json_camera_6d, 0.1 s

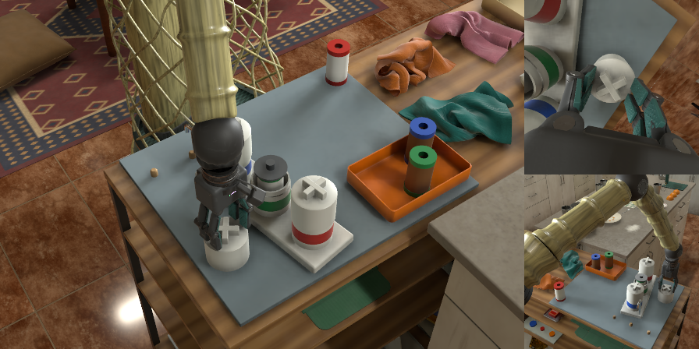R -69 96 1322, 1 67 75, -72 52 -46, 60. Camera 1940, -2 -67 -74
{"arm": {"position": [-0.069, 0.096, 1.322], "rotation": [0.694, 0.531, -0.487, -0.720, 0.523, -0.455], "gripper": 0.060}}

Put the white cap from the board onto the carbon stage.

{"arm": {"position": [-0.068, 0.099, 1.326], "rotation": [0.694, 0.528, -0.490, -0.720, 0.523, -0.456], "gripper": 0.060}}
